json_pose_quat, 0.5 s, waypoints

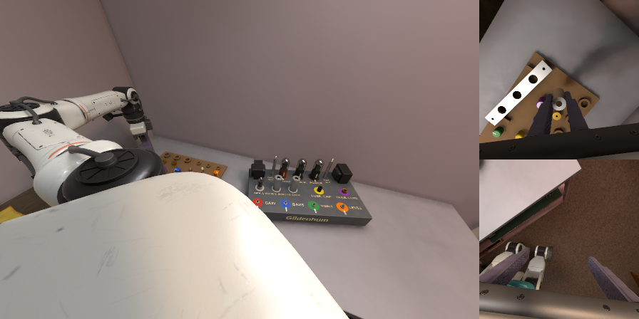R 330 -260 1092, 0 0 -100, 0 -100 0, 128. L 27 772 890, 0 1 -100, 5 100 1, 26. Base. Head 62 40. Camera 110 75 1339, 36 68 -64, 88 -47 0
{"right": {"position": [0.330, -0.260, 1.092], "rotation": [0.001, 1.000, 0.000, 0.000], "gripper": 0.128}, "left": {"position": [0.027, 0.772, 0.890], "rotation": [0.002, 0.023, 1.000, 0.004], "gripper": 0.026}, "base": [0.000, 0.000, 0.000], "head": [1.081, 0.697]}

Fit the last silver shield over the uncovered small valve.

{"left": {"position": [0.155, 0.631, 0.933], "rotation": [0.002, 0.024, 1.000, 0.000], "gripper": 0.000}}
